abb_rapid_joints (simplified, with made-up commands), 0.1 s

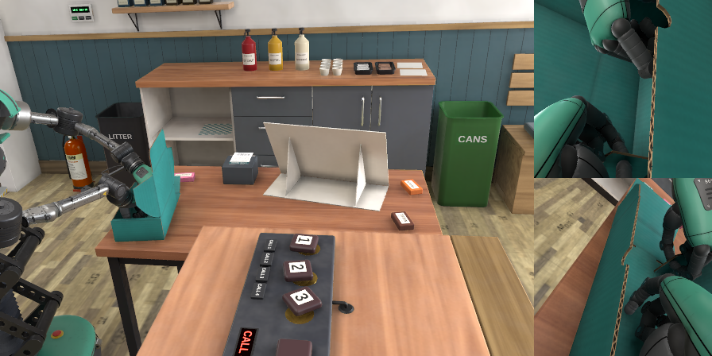R joints 72 36 -82 92 83 -49 -24, 498 -19 11, 1 -1 -100, 29 96 -1, 42, tips 15 7 118, 16 85 119, 6 43 74, -10 40 66, -21 39 60. L joints 63 50 -75 100 50 -28 -13, 577 102 33, 49 2 -87, -40 89 -21, 0, tips 17 -35 106, 20 -48 108, 6 -46 61, -10 -43 56, -22 -42 51. Torso joints 240. Base. Camera 831 -1430 814, 7 90 -43, 99 -10 -5
T_ROB_R: MoveAbsJ [72.2,36.4,-82.4,91.5,83.4,-48.7,-24.1], v10, fine, tool0;
T_ROB_R: g_MoveTo 42.1;
T_ROB_R: Set_thumb [14.7,7.0,118.2];
T_ROB_R: Set_index [15.7,84.7,118.6];
T_ROB_R: Set_middle [6.1,43.5,74.5];
T_ROB_R: Set_ring [-9.7,40.2,66.1];
T_ROB_R: Set_little [-21.3,39.0,59.7];
T_ROB_L: MoveAbsJ [62.9,49.6,-75.4,99.8,50.4,-28.2,-12.6], v10, fine, tool0;
T_ROB_L: g_MoveTo 0.0;
T_ROB_L: Set_thumb [16.7,-34.6,106.5];
T_ROB_L: Set_index [19.5,-48.3,107.9];
T_ROB_L: Set_middle [6.3,-46.3,60.8];
T_ROB_L: Set_ring [-10.0,-43.2,55.6];
T_ROB_L: Set_little [-21.7,-41.6,50.8];
Set_torso [240.3];
Set_base [0.0,0.0,0.0];

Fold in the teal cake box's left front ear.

T_ROB_R: MoveAbsJ [71.1,35.8,-82.8,89.5,83.8,-47.9,-25.6], v150, fine, tool0;
T_ROB_R: g_MoveTo 43.3;
T_ROB_R: Set_thumb [15.4,7.3,118.9];
T_ROB_R: Set_index [13.7,88.2,120.6];
T_ROB_R: Set_middle [6.1,43.3,73.8];
T_ROB_R: Set_ring [-10.5,40.0,65.8];
T_ROB_R: Set_little [-20.9,39.8,59.4];
T_ROB_L: MoveAbsJ [63.5,49.6,-75.9,99.4,52.4,-28.5,-13.7], v150, fine, tool0;
T_ROB_L: Set_thumb [17.2,-34.1,106.5];
T_ROB_L: Set_middle [6.3,-46.3,61.8];
T_ROB_L: Set_ring [-10.1,-43.5,55.3];
T_ROB_L: Set_little [-20.9,-41.3,50.8];
Set_torso [238.6];
Set_base [0.0,0.1,0.0];
